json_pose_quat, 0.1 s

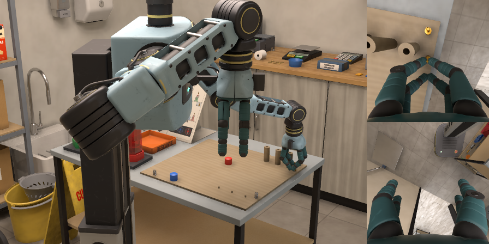R 242 -340 486, 0 0 -100, 0 100 0, 112, tips 19 -66 131, 19 66 131, -19 66 131, -19 -66 131. L 451 548 41, 6 13 -99, 92 -39 0, 0, tips 18 7 131, 19 -9 131, -19 -6 130, -19 6 130. Base. Camera 257 -1265 839, -11 94 -33, 99 11 -1
{"right": {"position": [0.242, -0.340, 0.486], "rotation": [0.001, 0.000, -1.000, 0.000], "gripper": 0.112, "thumb": [0.019, -0.066, 0.131], "index": [0.019, 0.066, 0.131], "middle": [-0.019, 0.066, 0.131], "ring": [-0.019, -0.066, 0.131]}, "left": {"position": [0.451, 0.548, 0.041], "rotation": [0.037, -0.832, -0.550, -0.059], "gripper": 0.000, "thumb": [0.018, 0.007, 0.131], "index": [0.019, -0.009, 0.131], "middle": [-0.019, -0.006, 0.130], "ring": [-0.019, 0.006, 0.130]}, "base": [0.000, 0.000, 0.000]}

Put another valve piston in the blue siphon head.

{"left": {"position": [0.451, 0.547, 0.042], "thumb": [0.018, 0.000, 0.128], "index": [0.019, 0.004, 0.126], "middle": [-0.019, 0.004, 0.126], "ring": [-0.019, -0.004, 0.126]}}
